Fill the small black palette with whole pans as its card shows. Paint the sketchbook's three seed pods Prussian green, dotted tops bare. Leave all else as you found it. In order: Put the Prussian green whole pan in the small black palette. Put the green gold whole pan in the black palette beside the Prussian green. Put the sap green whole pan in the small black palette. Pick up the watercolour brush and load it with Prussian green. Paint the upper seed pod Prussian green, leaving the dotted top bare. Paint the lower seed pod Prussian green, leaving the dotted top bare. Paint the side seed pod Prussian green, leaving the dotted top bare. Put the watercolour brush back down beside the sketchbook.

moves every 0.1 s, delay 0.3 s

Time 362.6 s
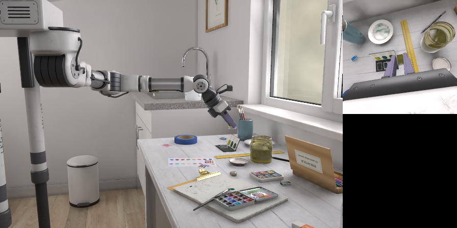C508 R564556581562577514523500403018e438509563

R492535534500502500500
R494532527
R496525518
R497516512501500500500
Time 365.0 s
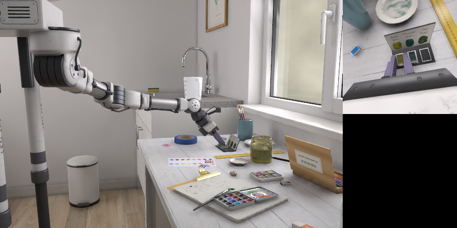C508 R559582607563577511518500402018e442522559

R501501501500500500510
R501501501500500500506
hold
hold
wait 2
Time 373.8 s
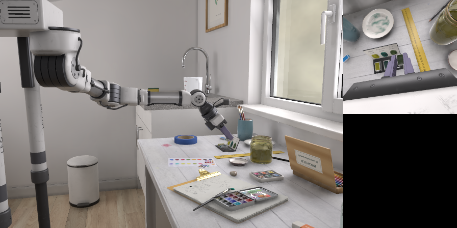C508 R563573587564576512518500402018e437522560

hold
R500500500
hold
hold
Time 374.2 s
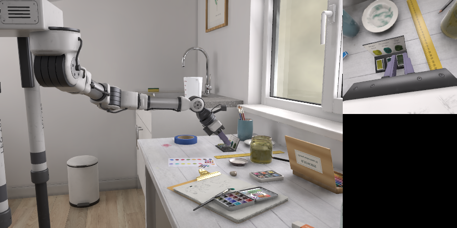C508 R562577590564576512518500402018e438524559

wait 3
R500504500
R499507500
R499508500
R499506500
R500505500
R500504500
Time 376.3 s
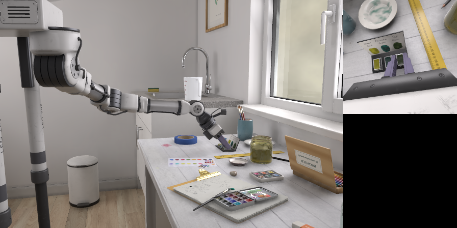C508 R562581590564576512518500402018e438526559

hold
hold
hold
hold
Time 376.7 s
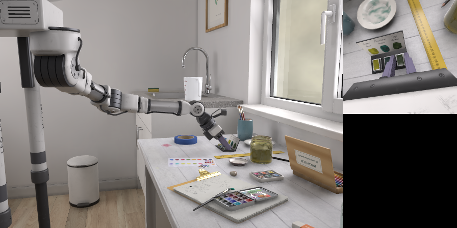C508 R562582590564576512518500402024e438526559

R500490500
R500481497499499501500
R496480481498497503500
R492486463497495505500
R490492452496493507500
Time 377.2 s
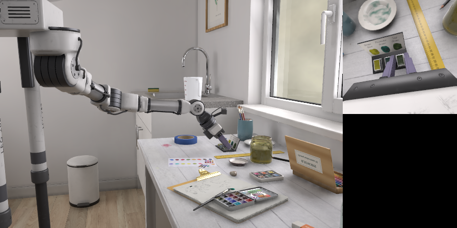C508 R562579590564576512518500402024e438525559

R489497448496492508500
R489500446495491508500
R489501446495491508500
R489500446495492508500
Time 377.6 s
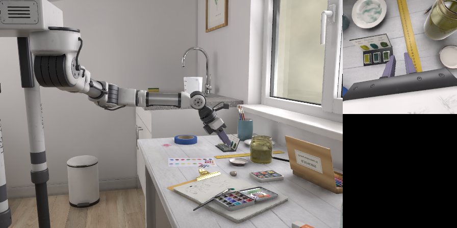C508 R559574574556582513526497403024e435521561

R489500446495492508500
R489500447495492508500
R489501446495492508500
R489501446495492508500
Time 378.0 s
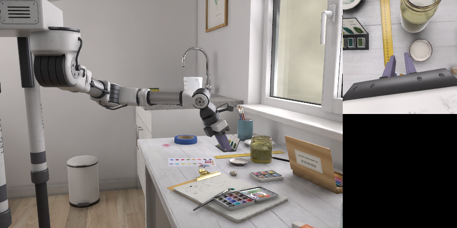C508 R553574551545588514538495408024e437521561

R488500446495492508500
R488499446496492508500
R489500445496492508500
R489500445495491508500
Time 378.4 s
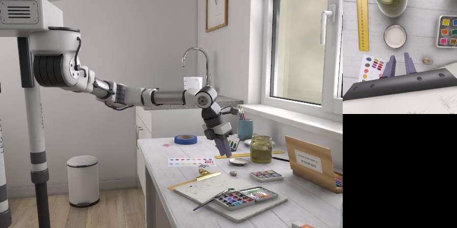C508 R548574529533594512549493413024e445521558

R489500446495491508500
R489500446495492507500
R489500445495492507500
R489499446495492508500
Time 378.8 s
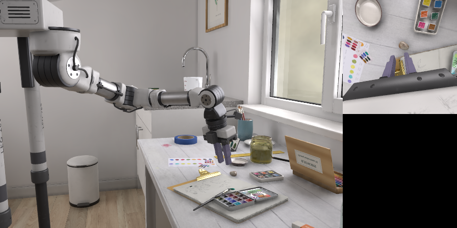C508 R543574503519598509562495422024e459523552

R489499447496492508500
R490499452496493507500
R491500458496494506500e522496483
R494500470497495504500e517492489
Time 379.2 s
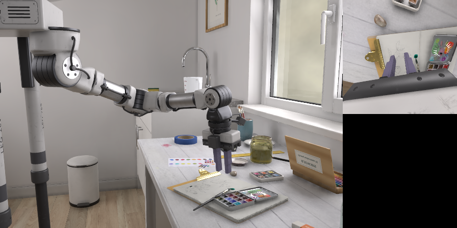C508 R538574483509599504570497429024e467526545

R496500480498497503500
R498500490
hold
hold
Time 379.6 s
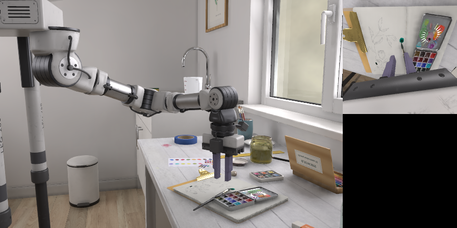C508 R535574467501600501576499435024e477525537

hold
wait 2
R500508496500500500490
R500515492
R500517493
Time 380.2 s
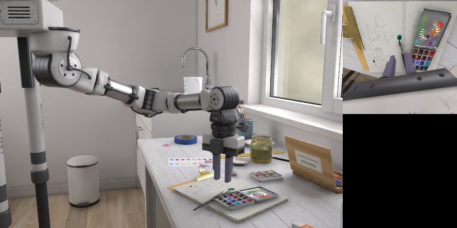C508 R534574466500600500576500435024e478525536

R500514497
R499513499
R500511500
R500506500
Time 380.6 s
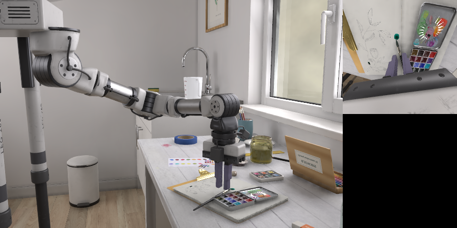C508 R534579463500600500576500435014e479527535

hold
R500500500
hold
R500500500500500500486
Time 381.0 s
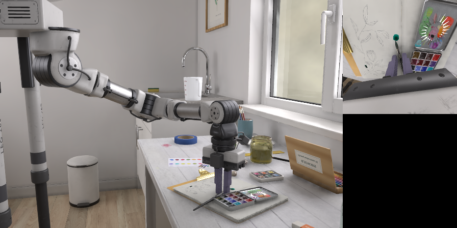C508 R534583463500600500576500435014e478529534

hold
hold
hold
hold
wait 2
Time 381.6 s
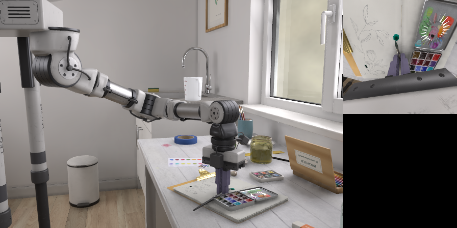C508 R534583463500600500576500435007e478529534

hold
R501490501
R503479503499498500500
R509472512496493499500
R514472521493488498500
R518478526491486498500
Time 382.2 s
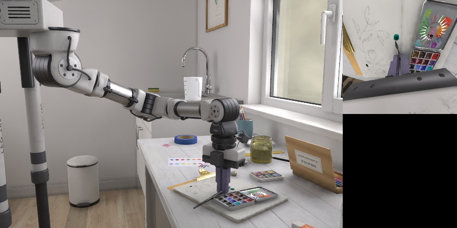C508 R534580464500600500576499435006e478528535

R518485525491485497500
R518490524491484497500
R518492524490484497500
R518493524490484498500
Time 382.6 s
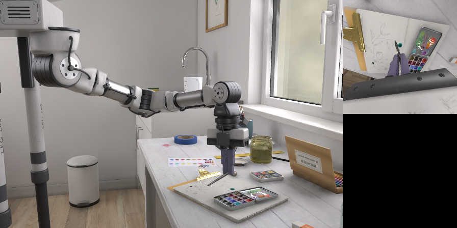C508 R542569473505599488587490452006e473526541

R518493523491484497500
R518493523491484497500
R517493524490484497500
R518493524490484497500
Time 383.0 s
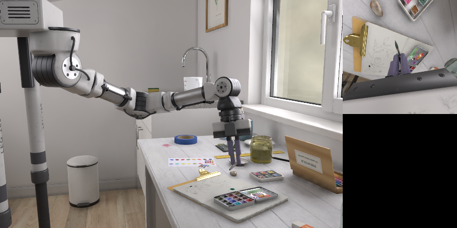C508 R548566482511597477595483473006e468529543

R518493524491484497500e491510500
R518493524491484498500
R518493524491484497500
R518493525491484497500
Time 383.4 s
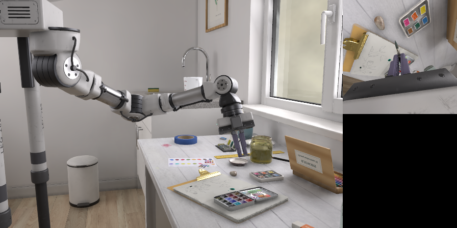C508 R556563492521592468597477498006e463532545

R518492525491484497500
R519492525490484497500
R519493525490484497500
R518493525491484497500
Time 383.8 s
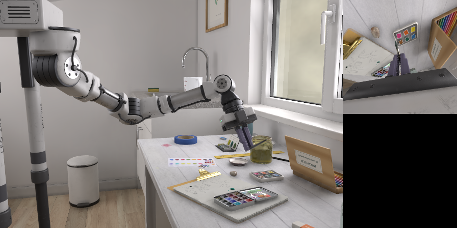C508 R564560503533586462594475524006e460535545

R518492525491484497500
R518492525491484497500
R518492526490484498500
R519492526490484497500
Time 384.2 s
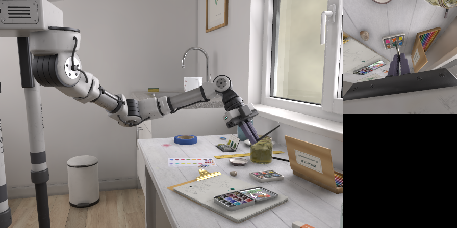C508 R571557513545579459584477548006e459536545

R519492526491484497500
R518492526491484497500
R518492526491484497500
R518493526491484497500
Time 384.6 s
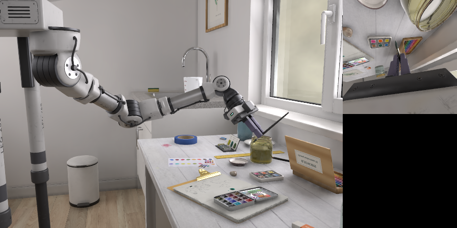C508 R579554524557571460570483570006e459537544

R518492526491484498500
R516493524492486498500
R513494521493488498500
R510496515495491498500
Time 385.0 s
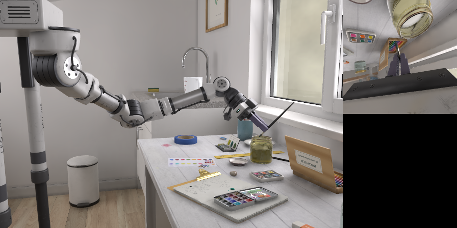C508 R587551535568564465551492585006e460537544

R506497511497494499500
R503498505498497499500
hold
hold
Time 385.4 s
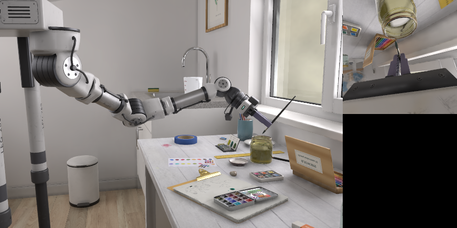C508 R592548542575559470537499593006e462536543

hold
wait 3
R499509506
R497519511
R495529510
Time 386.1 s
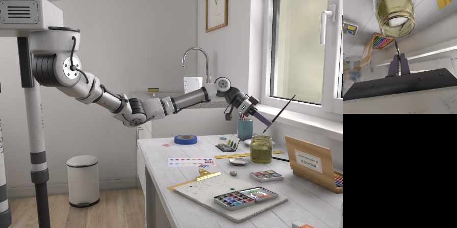C508 R593548543576559471536500593006e462536543

R494533506
R494530503
R496521502
R497511499
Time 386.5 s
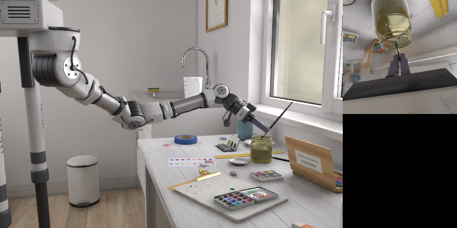C508 R591557547576559471536500593006e461538542

hold
R499500498
hold
hold
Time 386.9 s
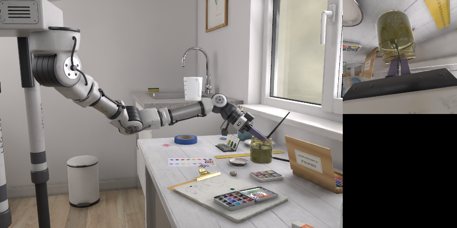C508 R590565547576559471536500593006e459543540

hold
R502490499
R504479499
R506470499
R506467501500499500500
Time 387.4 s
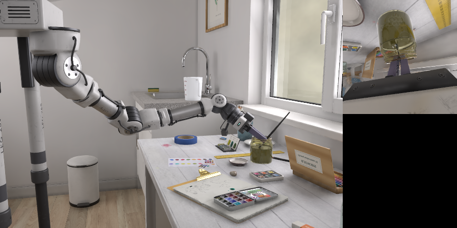C508 R590564547576559471536500593006e459543540

R498471513500497501500
R487478527500496501500
R479487540500494500500
R475495545500493501500
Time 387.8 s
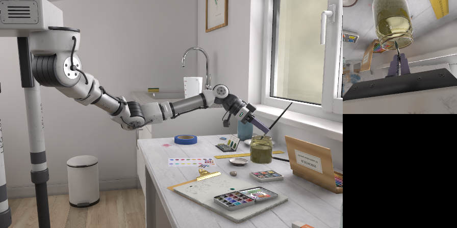C508 R592554546576559471535500594006e461538542

R473501548500492501500
R473506548501492501500
R474514547501492501500
R475520544500493501500
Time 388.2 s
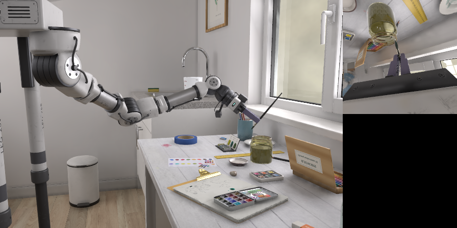C508 R583547564577560479526501596006e454536548

R477528540500494501500
R480533536500495501500
R483535530500496501500
R487531524
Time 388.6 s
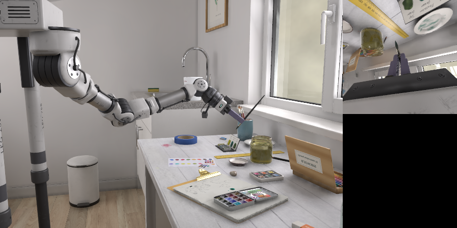C508 R573552581578561487517500599006e448537550

R491523517501498500500
R494515511
R496508505
hold
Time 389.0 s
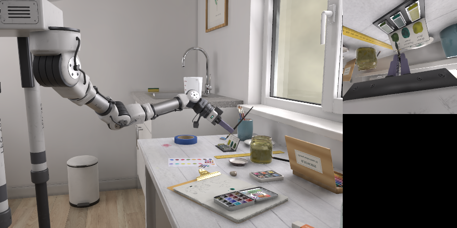C508 R566566594578562491512501599006e446540549

R500501500
hold
hold
hold
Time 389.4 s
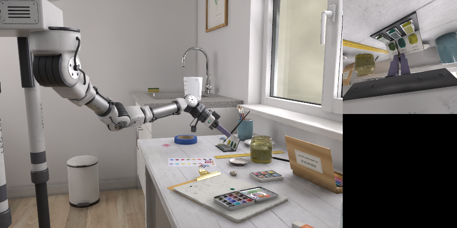C508 R565570597578562492510500599006e445541549

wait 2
R500504500
R499508500
R499508499
R500505500
R502503501
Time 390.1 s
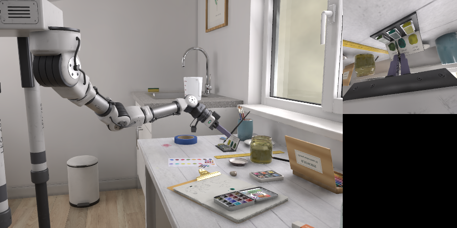C508 R565571597578562492510500599006e445541549

R505502502
R506501502
R506500500
R502500498
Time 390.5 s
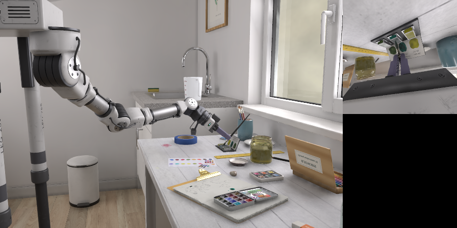C508 R565573597578562492510500599006e446541548

R498500497
R494501499
R493501501
R498500502
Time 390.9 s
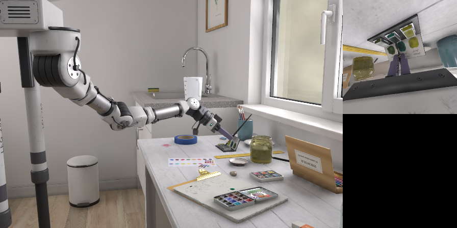C508 R567574597578562492510500599006e448540548

R504500502
R507500501
R506501500
R501501499
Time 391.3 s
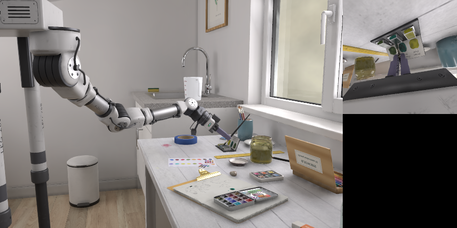C508 R565574597578562492510500599006e446541548

R497500497
R495501498
R494501500
hold
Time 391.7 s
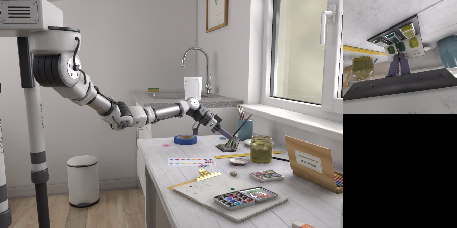C508 R567574597578562492510500599006e447541548

hold
hold
R498491496
R496484489500502500500
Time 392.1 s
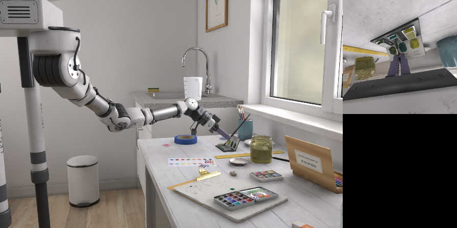C508 R565574597578561492510500599006e446542548

R492483472500507501500
R489489455501511501500
R486495446501514502500
R485498444501515502500
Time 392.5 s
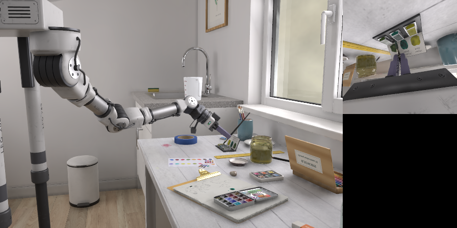C508 R564571595578562492511500599006e444542548

R484500443501515502500
R484501442501515502500
R484500443501515502500
R484500444501515502500
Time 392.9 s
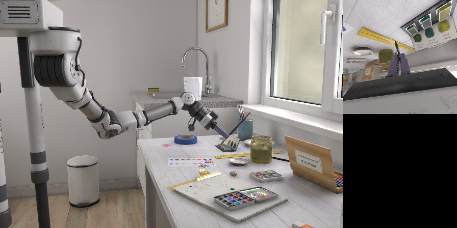C508 R557568572573564478531498595006e434551545

R484500443500515502500
R484501443500515502500
R484501443501515502500
R484501444501515502500
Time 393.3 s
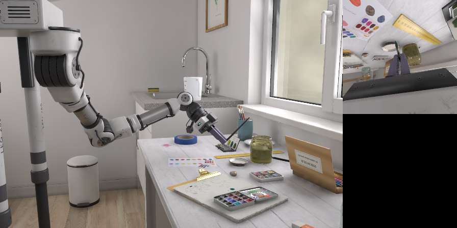C508 R550568549566567465550497587006e430557541

R484500445501515502500
R483500445501515502500
R483500445501515502500
R483500445501515502500
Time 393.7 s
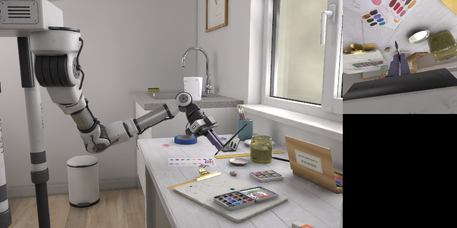C508 R544568528557569455565497576006e428560537

R483500445501515502500
R483501445501514502500
R483502445501514502500
R483504448501514502500
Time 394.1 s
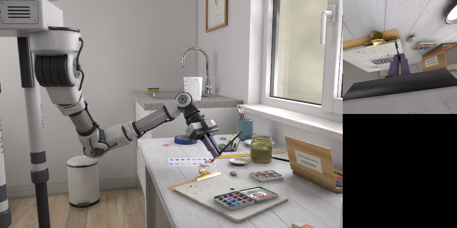C508 R536568502542572444581498559006e429563533

R485507454501512501500
R488510461501510501500
R492511472500507501500
R495510483500504501500
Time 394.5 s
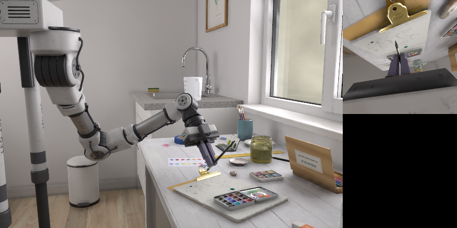C508 R528569480528574439591499541006e432565530

R497506493
R499502498
R500500500500500500500
hold
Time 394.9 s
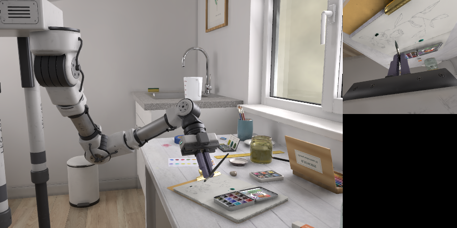C508 R525573470522574437594500533006e432567528

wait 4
R500504501
R499507502
R499507502
R499504501
